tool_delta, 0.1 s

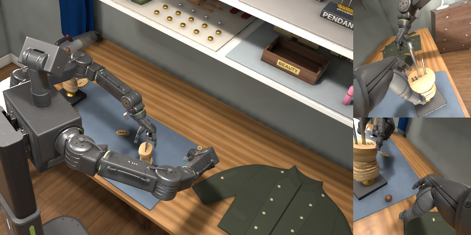R 211 1422 1173, -24 97 -1, -2 0 100, 45, tips 13 0 105, 13 78 106, 6 36 62, -8 34 55, -18 33 50. L 21 1384 1242, -10 91 -39, -97 -1 22, 50, tips 12 3 105, 13 -82 105, 5 -36 62, -8 -34 56, -18 -33 50. Base. Camera 1596, 8 70 71, 99 -11 0

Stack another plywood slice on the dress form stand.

R500500500500500500499t500500500i500500500m500501499r500500499l500500500 L474549474498499505499t500500500i500501500m500500500r500500500l501500499 B500500500
